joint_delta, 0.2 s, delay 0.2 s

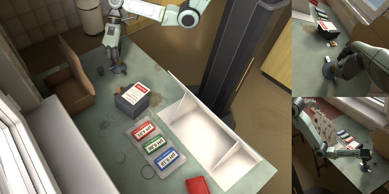R joints 42 13 87 37 -97 -81, 506 -214 84, 0 0 -100, 71 71 0, 38, tips 19 27 148, 31 85 150, 7 85 150, -14 49 73. Torso joints 732. Camera 782 594 855, -29 -52 -80, -87 49 0

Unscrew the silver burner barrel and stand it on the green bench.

R477392639402681835499t501500500i500500500m501500500r500500506
